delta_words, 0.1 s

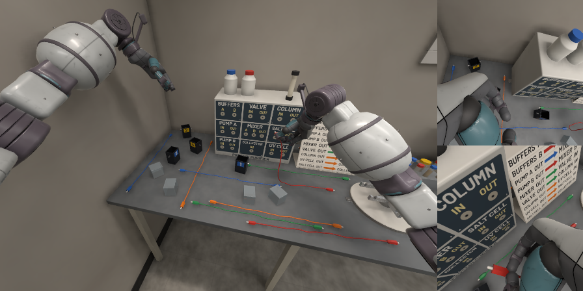R 264 389 585, -65 72 22, 75 58 32, 0, tips 24 44 133, 28 62 135, 9 54 87. L -192 184 656, 61 61 -50, -7 -59 -80, 6, tips 24 -39 133, 27 -77 135, 8 -54 93. Base. Camera 1413, 0 58 82, 100 0 0

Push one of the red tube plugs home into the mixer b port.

R right 9 up 18 away 3 tipnear 1 cw 7 tipleft 6 open 1t501503499i501496497m500500501 L right 0 open 1t500500500i500500500m500500500 B500500500
